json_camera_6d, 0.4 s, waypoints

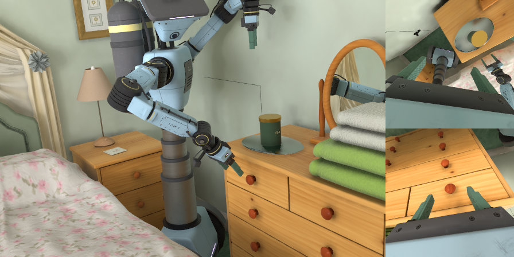R 149 153 1633, 56 65 51, -53 -19 83, 80. L 256 -355 1842, 9 96 27, -22 28 -93, 110. Camera 720, -9 -96 -27
{"right": {"position": [0.149, 0.153, 1.633], "rotation": [-0.632, 0.737, -0.239, -0.531, -0.188, 0.826], "gripper": 0.080}, "left": {"position": [0.256, -0.355, 1.842], "rotation": [0.971, -0.023, -0.237, -0.221, 0.284, -0.933], "gripper": 0.110}}

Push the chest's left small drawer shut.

{"right": {"position": [0.146, 0.149, 1.630], "rotation": [-0.632, 0.737, -0.239, -0.533, -0.190, 0.824], "gripper": 0.080}, "left": {"position": [0.257, -0.355, 1.842], "rotation": [0.971, -0.023, -0.237, -0.221, 0.284, -0.933], "gripper": 0.110}}
